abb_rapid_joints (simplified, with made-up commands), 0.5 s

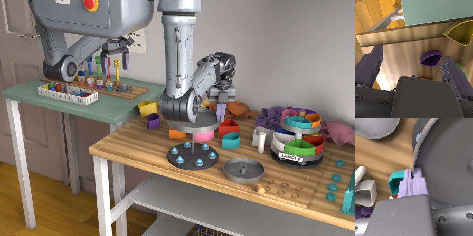R joints -11 5 -7 110 23 -99 134, 359 -250 175, 0 1 -100, -51 86 1, 3. L joints 4 0 3 108 -1 -112 69, 439 266 257, 0 0 -100, 95 -32 0, 94. Torso joints 756. Base. Camera -1008 -799 830, 81 43 -41, 47 -88 1
T_ROB_R: MoveAbsJ [-11.4,4.5,-6.8,110.2,23.3,-99.2,134.0], v10, fine, tool0;
T_ROB_R: g_MoveTo 2.8;
T_ROB_L: MoveAbsJ [3.7,-0.2,3.3,107.8,-1.2,-111.7,69.3], v10, fine, tool0;
T_ROB_L: g_MoveTo 94.0;
Set_torso [756.4];
Set_base [0.0,0.0,0.0];

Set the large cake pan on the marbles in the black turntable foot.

T_ROB_R: MoveAbsJ [-11.0,-1.0,-2.7,99.2,23.0,-88.4,128.9], v150, fine, tool0;
T_ROB_R: g_MoveTo 0.0;
Set_base [-0.1,0.1,0.0];
